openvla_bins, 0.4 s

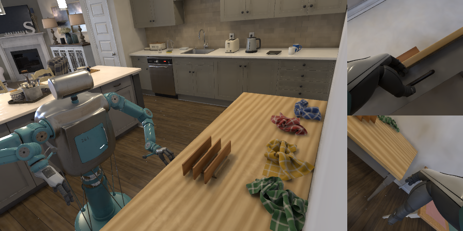R -457 328 908, 11 90 43, 81 17 -56, 96, tips 15 -12 123, 21 106 124, 4 106 125. L -19 287 1325, 55 72 -43, -35 66 67, 42, tips 15 -19 124, 21 -75 125, 4 -75 126. Base. Camera 1616, -11 -90 -43

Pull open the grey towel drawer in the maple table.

128 128 128 128 128 128 255 128 128 128 128 128 128 128 128 128 137 141 120 128 128 128 111 128 128 128 128 128 128 128 128 128 128 128 128
